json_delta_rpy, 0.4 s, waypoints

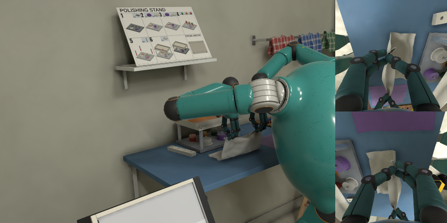R 363 -42 116, 11 -1 -99, -99 -2 -11, 0, tips 0 3 143, 12 16 145, -12 14 146. L 360 138 119, 10 -1 -99, 99 -1 10, 0, tips 0 -3 143, 12 -17 146, -12 -15 146. Base. Camera -725 1092 558, 84 -50 -21, -52 -85 -7

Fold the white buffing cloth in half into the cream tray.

{"right": {"position": {"x": 24.7, "y": -0.6, "z": 33.1}, "rotation": {"roll": 0.4, "pitch": -4.1, "yaw": 0.0}, "thumb": {"thumb_x": 0.0, "thumb_y": 4.0, "thumb_z": -2.0}, "index": {"index_x": 0.0, "index_y": -2.9, "index_z": -1.1}, "middle": {"middle_x": 0.0, "middle_y": -5.3, "middle_z": -1.9}}, "left": {"position": {"x": 25.0, "y": -1.5, "z": 32.6}, "rotation": {"roll": 0.3, "pitch": -4.1, "yaw": 0.0}, "thumb": {"thumb_x": 0.0, "thumb_y": -4.9, "thumb_z": -2.6}, "index": {"index_x": 0.0, "index_y": 4.6, "index_z": -1.3}, "middle": {"middle_x": 0.0, "middle_y": 4.4, "middle_z": -1.3}}}
